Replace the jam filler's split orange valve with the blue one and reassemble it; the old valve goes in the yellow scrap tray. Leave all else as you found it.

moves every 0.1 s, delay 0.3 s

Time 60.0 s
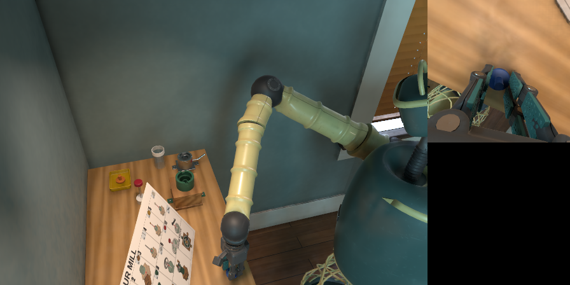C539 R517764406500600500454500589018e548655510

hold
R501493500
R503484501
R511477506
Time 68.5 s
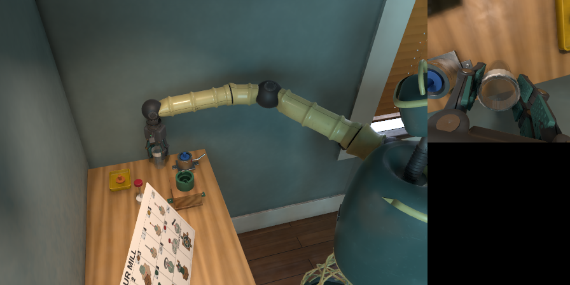C539 R438752541500600500405500531053e557685555

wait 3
R501493500
R502483500500498500500
R507471500500490500500
R514465499500481500500
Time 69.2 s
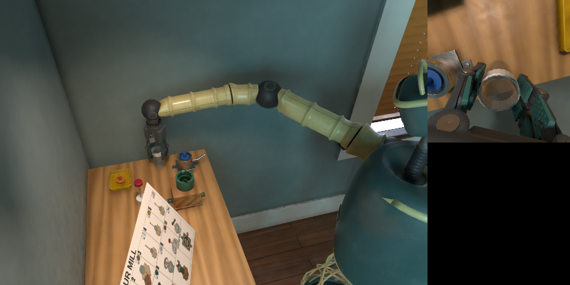C539 R438752541500600500405500530053e558684555

R522466500500470500500
R528472500500460499500
R530476500500456499500
R531478500500455499500
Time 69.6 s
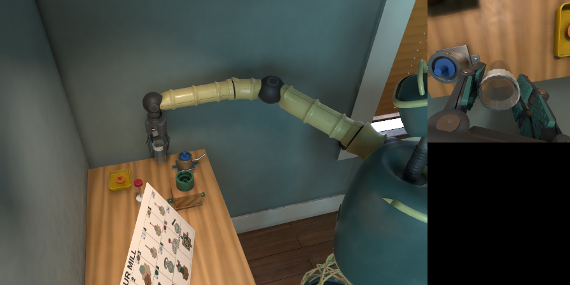C539 R443740541499600500400499509053e563677560

R532480500500455499500
R532484500500455499500
R527492500500460499500
R523502500500466499500
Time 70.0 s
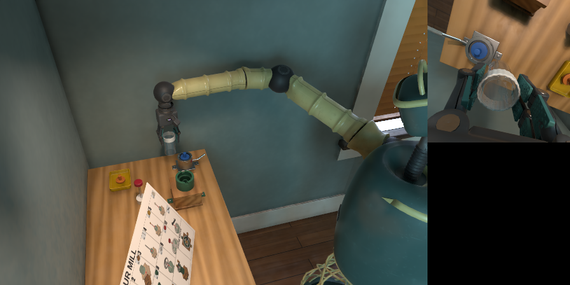C539 R458729541499600500421500439053e575672571

R515514499500478499500
R507522500500490499500
R501521500
R500515499
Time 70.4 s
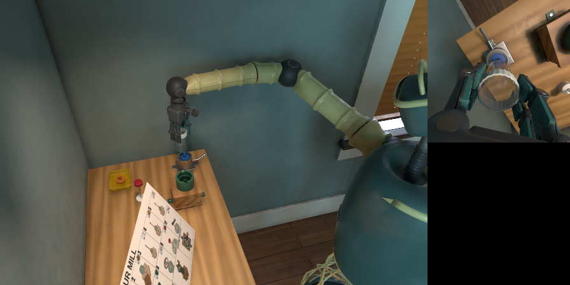C539 R468729541499600500460500408053e582673578

R501506499500500500500
hold
R500499500
hold
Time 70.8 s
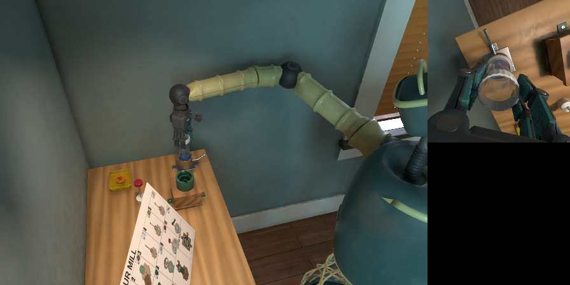C539 R468736541500600500463500407053e582676579

hold
R500502499
R500504498
R499505498
R499505499
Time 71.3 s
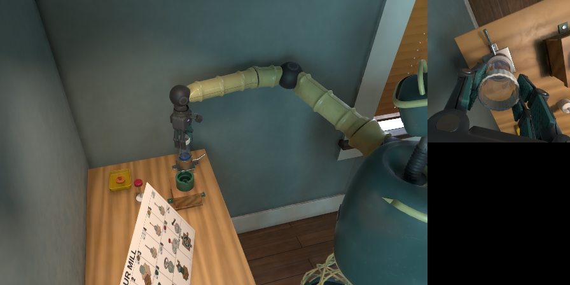C539 R468736541500600500463500407053e582677579

R500505499
R501505499
R500506500
R499500500500500500500
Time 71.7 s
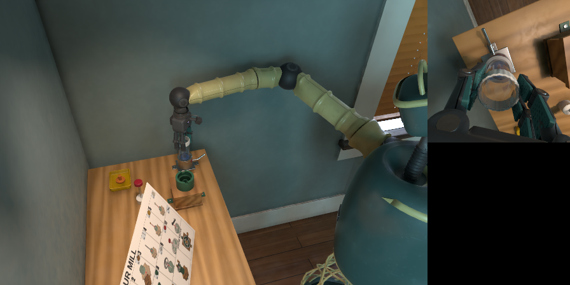C539 R468738540499600500463500407053e582677579

R499500500500500499500
hold
hold
hold
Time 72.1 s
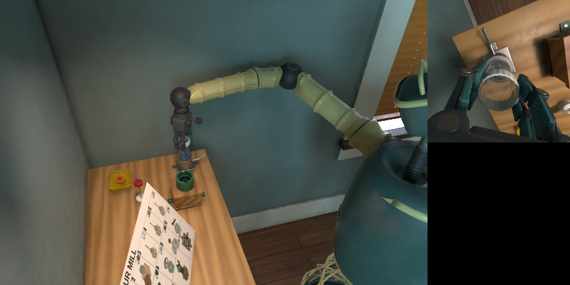C539 R468738541500600500463500407053e582677579

hold
R501501499
R502502498
hold
R502502499
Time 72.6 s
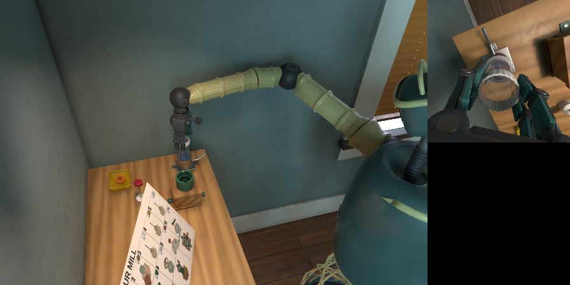C539 R468738540499600500462500407053e582677579

hold
hold
hold
R501499498
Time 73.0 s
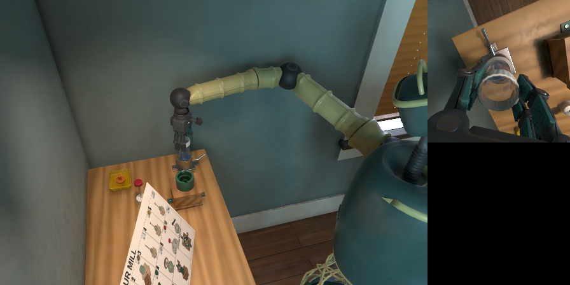C539 R468739541500600500462500407053e582677579

R501500498
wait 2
R501501498500511500500
R501501498500524500500
R501501498500537500500
R501501498499547500500
R501501498499550500500
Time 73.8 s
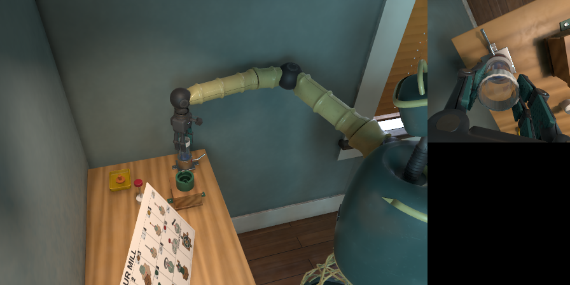C539 R468739541500600500452500412053e582677579

R501501498499551500500
R501501498499551501500
R501501498499551501500
R501501498499551501500
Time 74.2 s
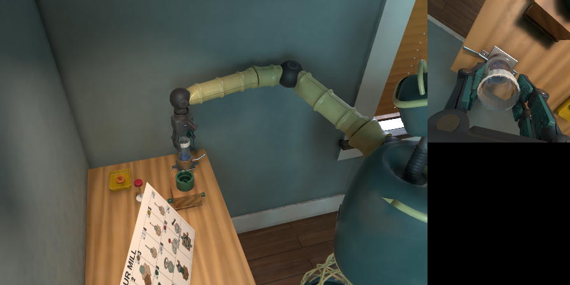C539 R468739540500600501407500463053e582673577

R502500498499552501500
R502500498500551501500
R502500498500551501500
R502500498500551501500
